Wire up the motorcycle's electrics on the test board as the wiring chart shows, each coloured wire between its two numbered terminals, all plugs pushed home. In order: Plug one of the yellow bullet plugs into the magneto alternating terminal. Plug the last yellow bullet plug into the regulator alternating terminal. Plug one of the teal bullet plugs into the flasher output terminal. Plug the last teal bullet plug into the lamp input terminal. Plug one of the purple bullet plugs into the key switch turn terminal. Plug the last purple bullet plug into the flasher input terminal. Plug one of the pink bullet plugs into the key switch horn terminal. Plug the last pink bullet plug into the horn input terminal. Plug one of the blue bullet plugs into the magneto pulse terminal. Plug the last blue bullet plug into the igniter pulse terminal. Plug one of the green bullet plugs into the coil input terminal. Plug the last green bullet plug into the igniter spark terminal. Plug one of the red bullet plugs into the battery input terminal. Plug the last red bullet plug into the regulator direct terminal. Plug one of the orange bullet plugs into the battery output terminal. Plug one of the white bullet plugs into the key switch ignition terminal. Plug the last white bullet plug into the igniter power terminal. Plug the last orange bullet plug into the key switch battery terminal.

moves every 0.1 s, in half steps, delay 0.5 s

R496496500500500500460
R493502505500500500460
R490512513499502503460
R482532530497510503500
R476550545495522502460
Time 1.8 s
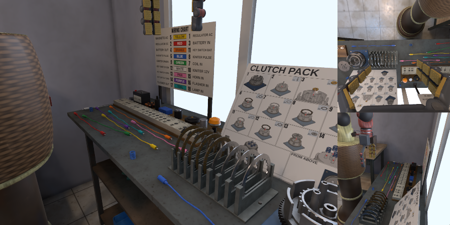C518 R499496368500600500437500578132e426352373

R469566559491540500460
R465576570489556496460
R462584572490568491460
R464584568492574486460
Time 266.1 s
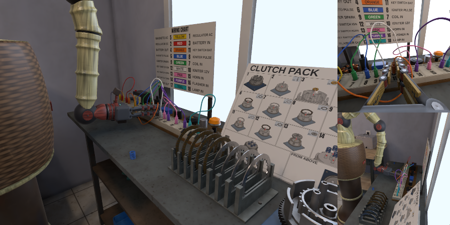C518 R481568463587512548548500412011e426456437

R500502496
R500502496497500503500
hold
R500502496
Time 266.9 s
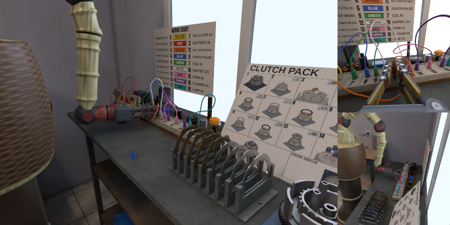C518 R481569464587512548548500412011e426456437

hold
R501496497500500500510
R501496497500500500505
hold
hold
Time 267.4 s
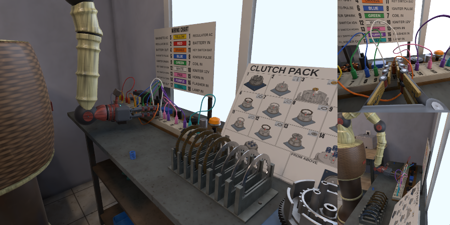C518 R481569464587512548548500412011e426456437

hold
R498498496
hold
R490498491
R478498484499500503500
R452492471
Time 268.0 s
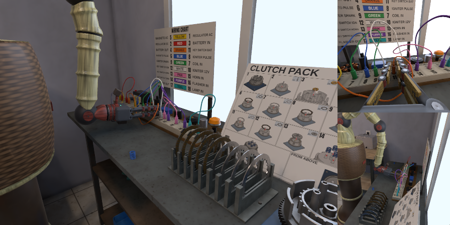C518 R481569464587512548548499412016e426456437

R429482459499500503534
R412468449496500506500
R407452447494500511500
R419430455490500517500
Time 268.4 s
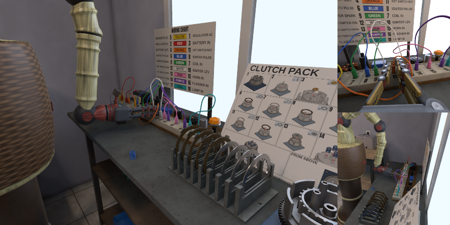C518 R480569463587513548548499412016e426456437

R439416466488500523500
R461406476488502523500
R477404482489502520500
R489416490492500517500
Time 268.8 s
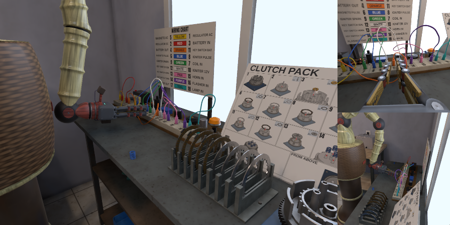C518 R465565455586518548548499413016e420452439

R496438495494500511500
R499464498
Re510488517
R499494498
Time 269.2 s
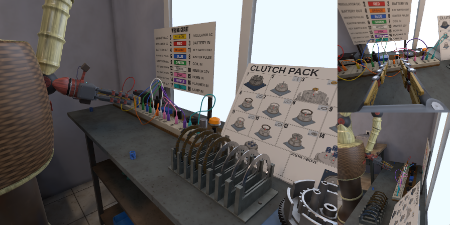C518 R453548448582535545548499412044e411428441

Re514506516
hold
R500496496
hold
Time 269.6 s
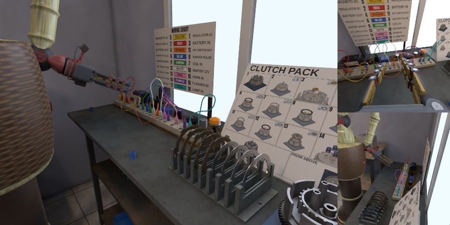C518 R452538448579542544548499412050e409407437

hold
hold
hold
hold
